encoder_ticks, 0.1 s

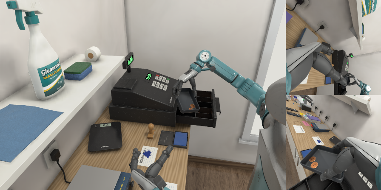R joints 13 75 28 89 109 -90 -25, 413 -480 196, -2 28 -96, 85 51 13, 96, tips 15 -12 123, 22 99 126, 5 98 126. L joints 46 35 -23 124 -105 51 -71, 476 47 293, -8 -98 17, -89 15 43, 96, tips 15 12 123, 21 -106 124, 4 -106 125. Torso joints 294. Camera 374 503 747, 23 -84 -49, -97 -24 -4
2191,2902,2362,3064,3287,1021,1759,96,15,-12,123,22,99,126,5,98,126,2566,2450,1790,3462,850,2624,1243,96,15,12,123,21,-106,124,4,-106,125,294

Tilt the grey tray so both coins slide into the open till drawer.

2187,2890,2441,2995,3227,972,1615,81,13,4,125,20,83,129,6,83,125,2566,2450,1790,3462,850,2624,1243,96,15,12,123,21,-106,124,4,-106,125,294
